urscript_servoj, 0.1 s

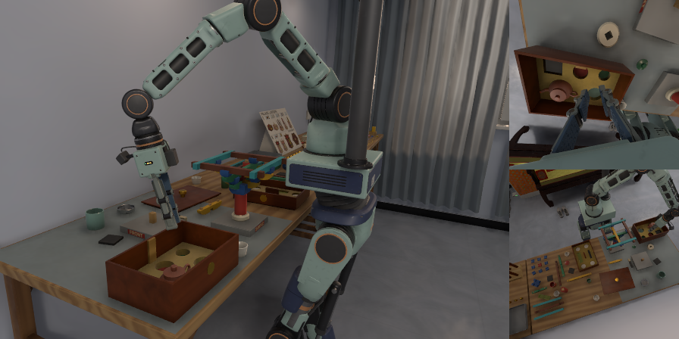R joints -65 47 -15 89 20 59 14, 289 423 935, -21 -11 -97, 47 -89 -1, 26. Torso joints 428. Base. Camera -245 1054 1273, 43 -87 -25, -89 -45 3
servoj([-1.1377, 0.8142, -0.2602, 1.5573, 0.3463, 1.0338, 0.2368])
rq_move(208)
set_torso([0.428])
set_base([0.000, 0.000, 0.0000])

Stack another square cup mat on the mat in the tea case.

servoj([-1.0657, 0.7828, -0.2875, 1.6181, 0.3377, 1.0148, 0.1634])
rq_move(197)
set_base([0.000, 0.000, 0.0001])
